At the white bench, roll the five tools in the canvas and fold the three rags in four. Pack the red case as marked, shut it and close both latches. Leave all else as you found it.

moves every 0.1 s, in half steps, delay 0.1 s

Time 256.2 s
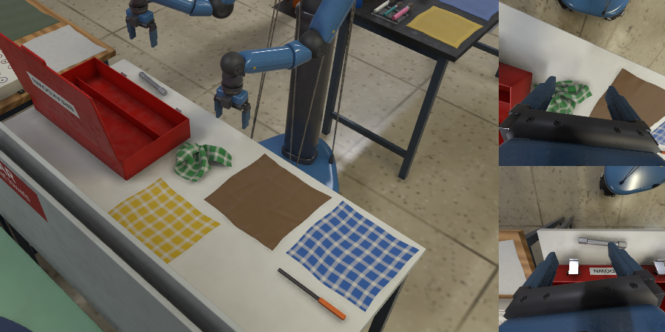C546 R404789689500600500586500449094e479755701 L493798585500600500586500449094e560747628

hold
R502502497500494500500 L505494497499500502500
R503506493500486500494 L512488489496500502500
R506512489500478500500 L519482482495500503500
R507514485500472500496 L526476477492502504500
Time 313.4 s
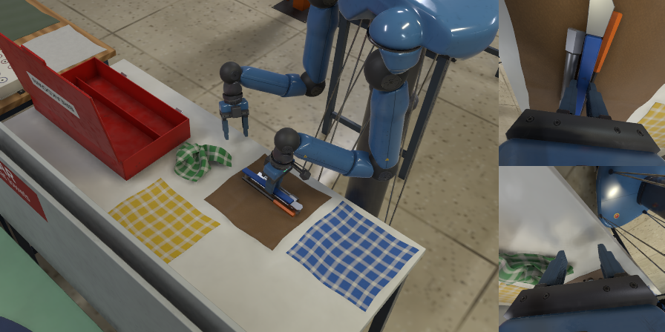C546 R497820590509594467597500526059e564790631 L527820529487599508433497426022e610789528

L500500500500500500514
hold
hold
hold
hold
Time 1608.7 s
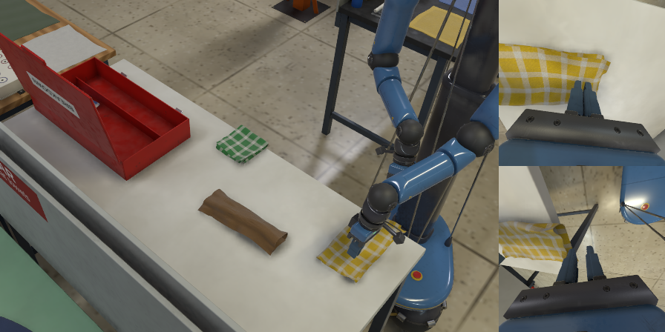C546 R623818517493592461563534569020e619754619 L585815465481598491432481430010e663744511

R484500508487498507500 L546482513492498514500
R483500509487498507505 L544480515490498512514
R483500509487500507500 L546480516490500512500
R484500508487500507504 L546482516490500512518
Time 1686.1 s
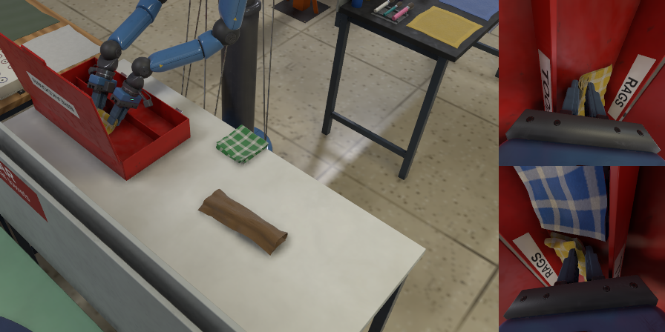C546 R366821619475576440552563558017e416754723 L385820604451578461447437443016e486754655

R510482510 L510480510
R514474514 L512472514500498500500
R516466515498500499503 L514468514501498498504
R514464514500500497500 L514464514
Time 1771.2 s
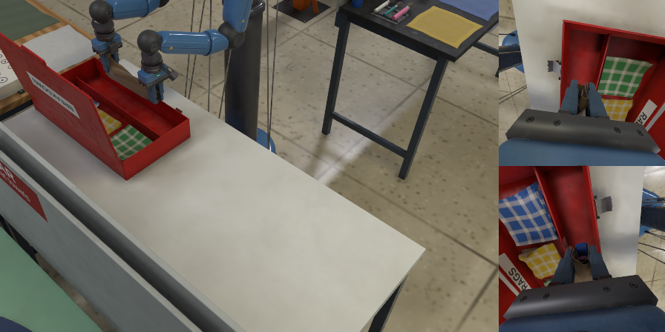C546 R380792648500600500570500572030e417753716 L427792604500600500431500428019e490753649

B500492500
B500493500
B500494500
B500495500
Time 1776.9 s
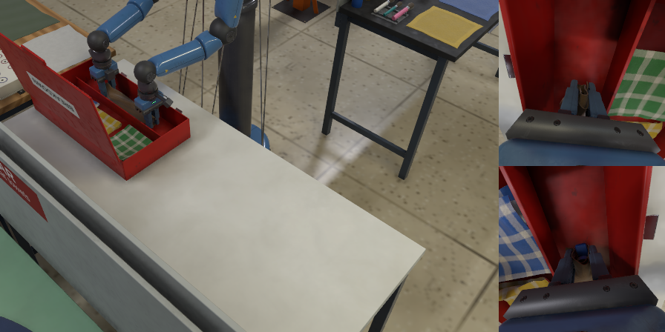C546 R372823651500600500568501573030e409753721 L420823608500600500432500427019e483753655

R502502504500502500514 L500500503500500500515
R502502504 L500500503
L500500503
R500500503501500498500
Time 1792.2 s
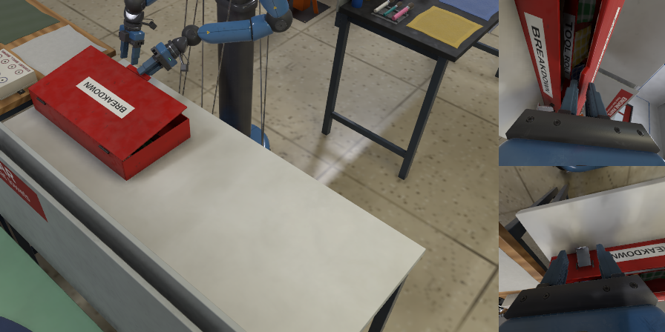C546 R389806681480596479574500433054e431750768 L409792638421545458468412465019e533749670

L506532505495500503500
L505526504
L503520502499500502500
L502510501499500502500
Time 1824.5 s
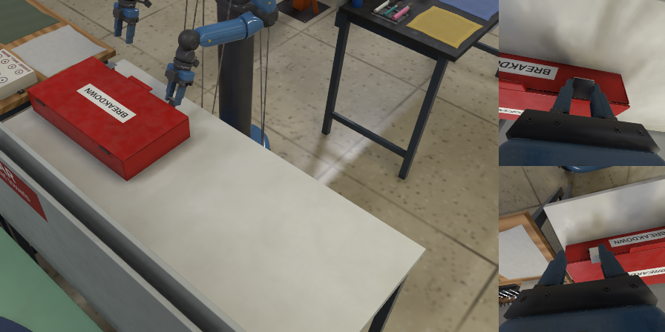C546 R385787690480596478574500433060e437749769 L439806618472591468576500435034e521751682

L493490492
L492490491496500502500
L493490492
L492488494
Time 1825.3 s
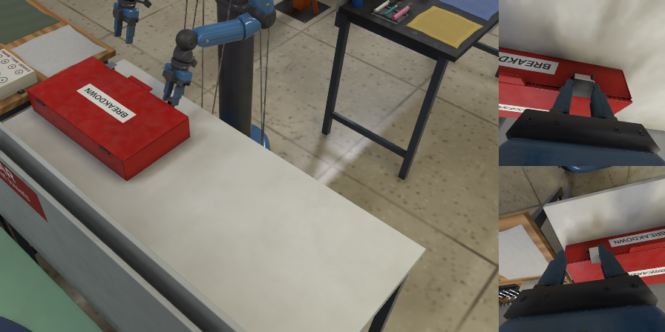C546 R385787690480596478574500433060e437749769 L437804616472590468576500435034e519752681

L490486490
L500500503500500500500
hold
hold
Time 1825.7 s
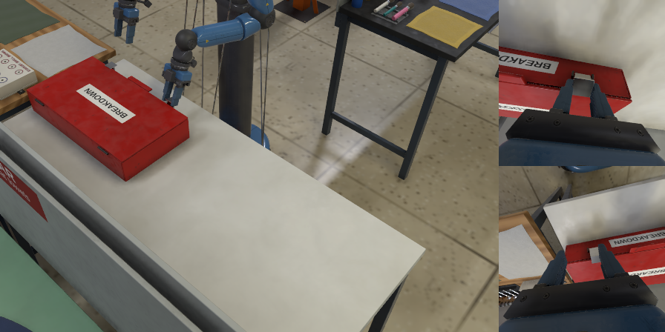C546 R385787690480596478574500433060e437749769 L437804615472590467575500434034e518752681

hold
hold
hold
L499500502500500500500
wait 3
L500500503500500500510
hold
hold
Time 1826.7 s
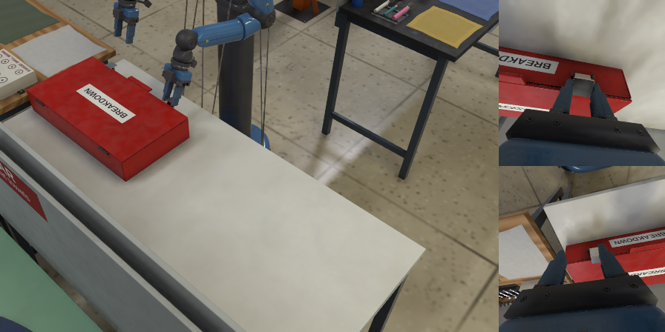C546 R385787690480596478574500433060e437749769 L437804615472590467575500434034e518752681

hold
L502500501
hold
hold
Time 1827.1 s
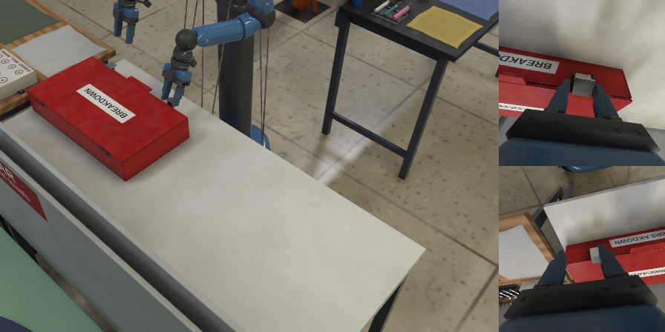C546 R385787690480596478574500433060e437749769 L436804616472590467575500434044e518752681

L500500500
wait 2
L500496503
L502492504501500498500
L503486502
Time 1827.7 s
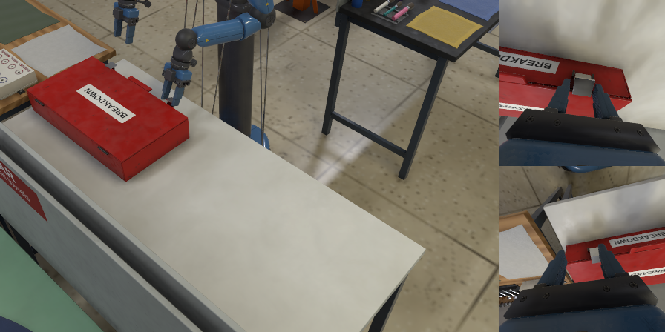C546 R385787690480596478574500433060e437749769 L437803616472590467576500434044e518752681

L498482499
L495484496
L493484492
L493486492
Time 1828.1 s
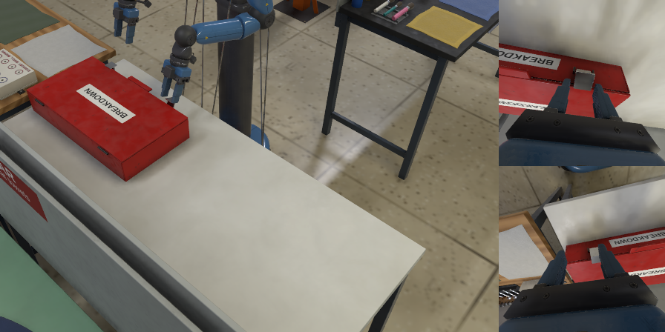C546 R385787690480596478574500433060e437749769 L436800615472591468575500434044e518752680

L495490496
L498496499
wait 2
L500500500500500500460
L500500500500500500460
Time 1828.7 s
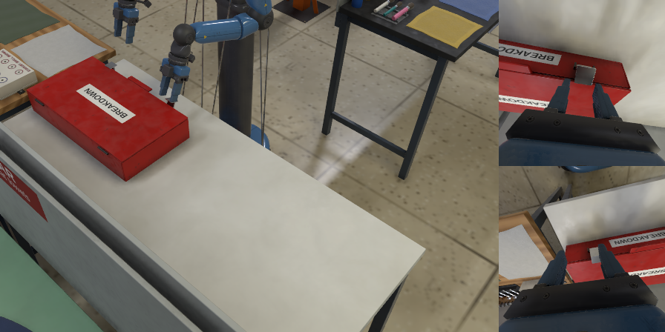C546 R385787690480596478574500433060e437749769 L435798615472590468575500434044e516753680

L500500500500500500460
hold
L500500500500500500471
hold
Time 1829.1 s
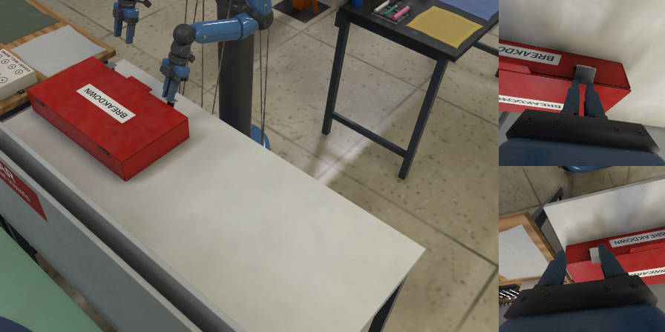C546 R385787690480596478574500433060e437749769 L435798615472591468575500434007e516753680

hold
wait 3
L500500497
L498502496499500502500
L497504495
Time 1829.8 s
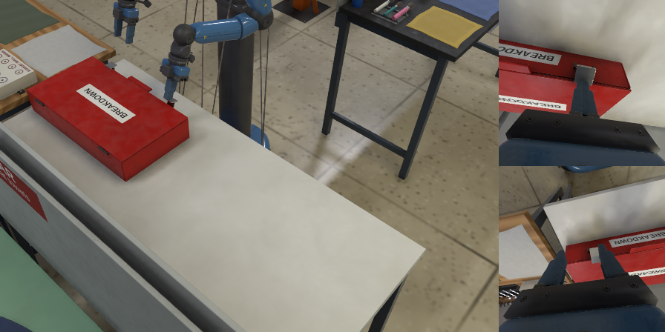C546 R385787690480596478574500433060e437749769 L435798614472590468575500434000e516753679

L497504495499502502500
L497504495
L498506496
L495506496
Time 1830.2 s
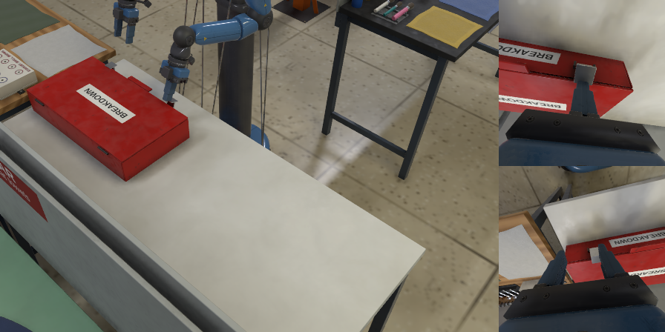C546 R385787690480596478574500433060e437749769 L435799613471590467575500434000e516753680

L495508493
L493508492
L493508492
L493508492
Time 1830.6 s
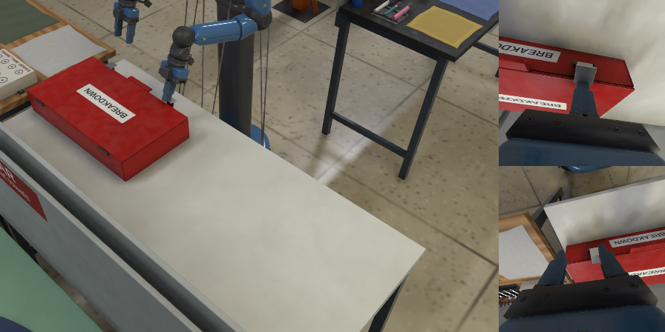C546 R385787690480595478574500433060e437749769 L434799612471590467575500434000e515753679

L493508492
L494510495
L495512496
L495514496
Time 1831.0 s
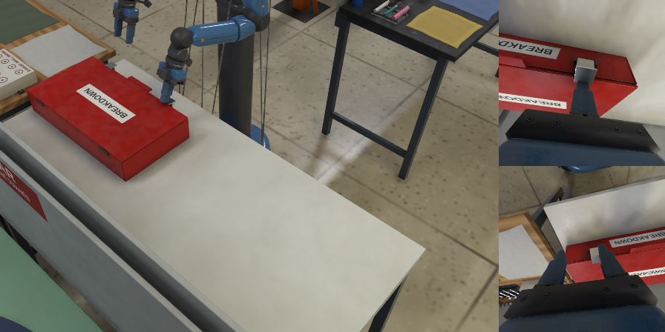C546 R385787690480596478574500433060e437749769 L432799611471590467575500434000e513753678

L494518495
L492520494
L493522492
L492526491
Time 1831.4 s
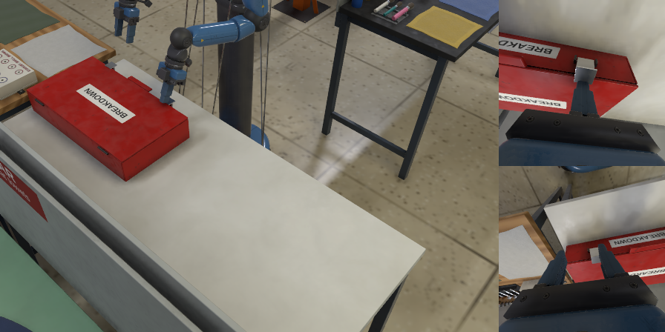C546 R385787690480595478574500433060e437749769 L432799610471590467575500434000e512754677

L490528490
L490532490
L490534490
hold
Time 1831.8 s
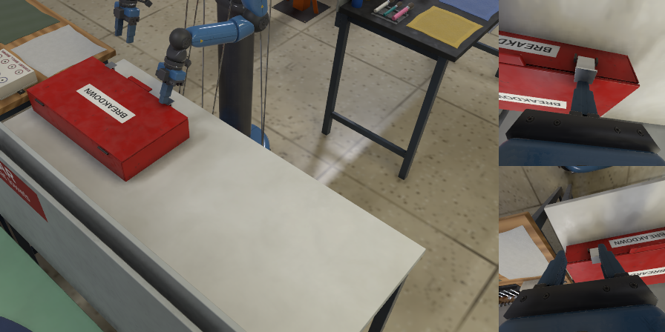C546 R385787690480595478574500433060e437749769 L431799610471590466575500434000e511754677

L497504495
hold
hold
hold
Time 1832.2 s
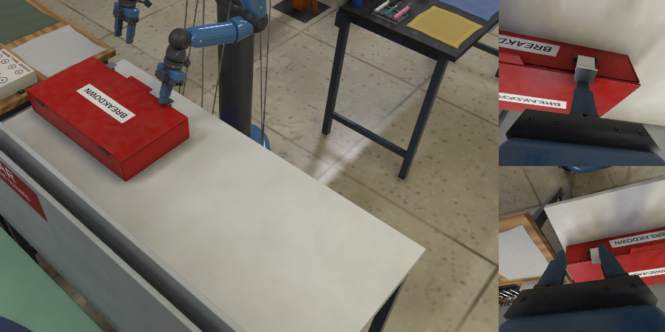C546 R385787690480596478574500433060e437749769 L431799609471590467575500434000e511754677

hold
hold
L503490505
L510474510501500498515
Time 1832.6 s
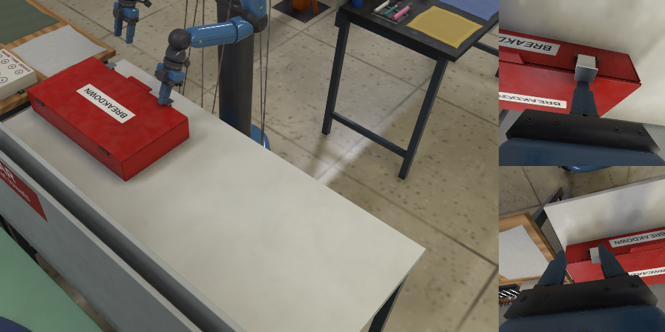C546 R385787690480596478574500433060e437749769 L431799609471590467575500434000e511754676

L521466519501500498500
L532468528502500497534
L539470531504502498500
L543474532505502497540
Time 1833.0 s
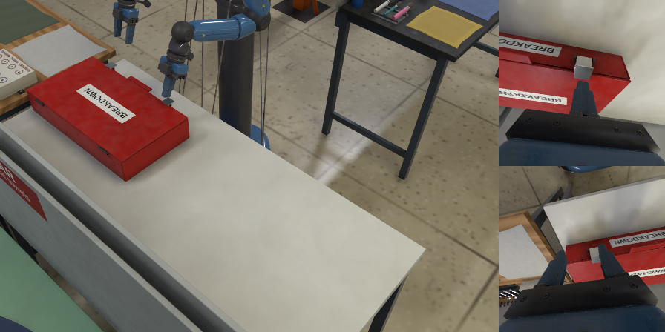C546 R385787690480596478574500433060e437749769 L435793613472591468575500434000e515753679

L548480533505500494532
L548486533506500492526
L546492532509502492500
L540496530509502492505
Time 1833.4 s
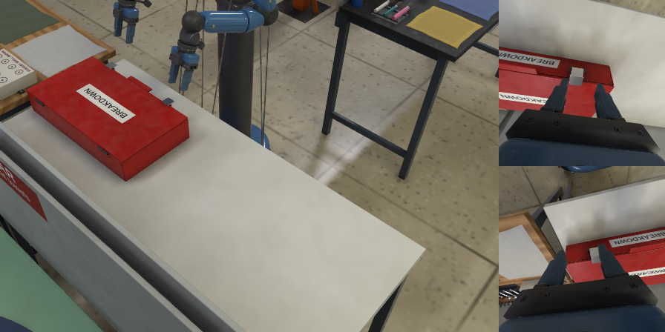C546 R385787690480596478574500433060e437749769 L446788621475593472574500433055e522751685

L534498525507500495500
L526498518505500497500
L515498510
L505498504501500498500
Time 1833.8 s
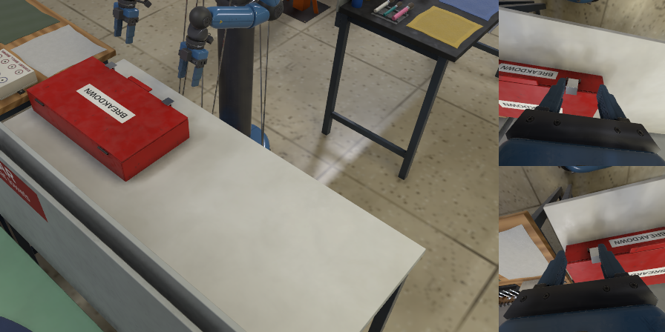C546 R385787690480596478574500433060e437749769 L453787626479595477574500432060e525748690

hold
hold
hold
hold
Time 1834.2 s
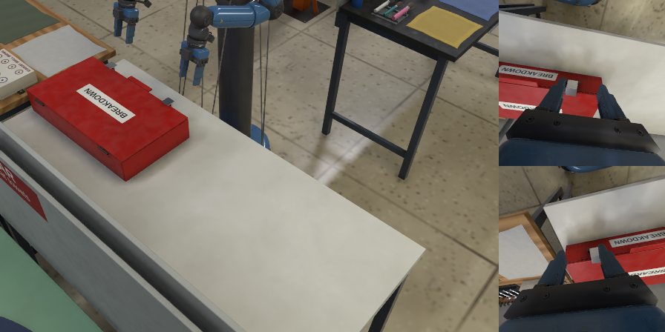C546 R385787690480596478574500433060e437749769 L454787626480595478574500432060e526748690

hold
hold
hold
hold
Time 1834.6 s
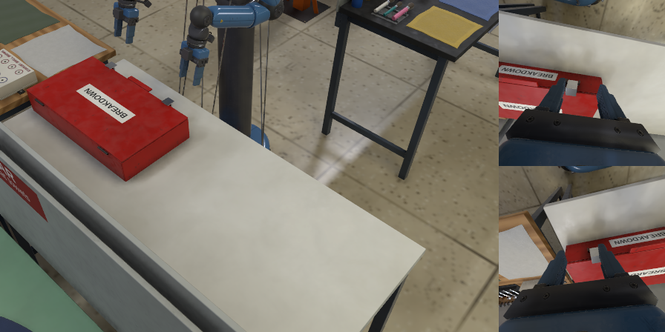C546 R385787690480596478574500433060e437749769 L454787627480595478574500432060e526748690

hold
hold
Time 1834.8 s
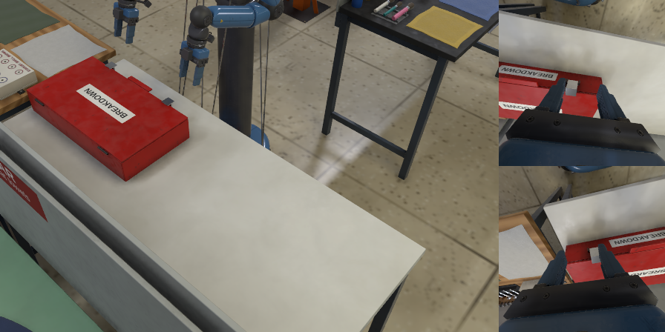C546 R385787690480596478574500433060e437749769 L454787626480595478574500432060e526748690

hold
hold
hold
hold
hold
hold
hold
hold
hold
hold
hold
hold
hold
hold
hold
hold
hold
hold
R500500500
done
